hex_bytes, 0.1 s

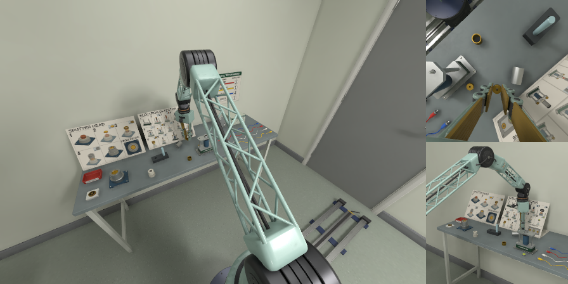R -213 688 970, -1 100 2, -93 -2 36, 25. Base. Camera 776, 0 61 80, 100 0 0

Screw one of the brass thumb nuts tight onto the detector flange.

8177DC7AB8037FF61FFFF800800800
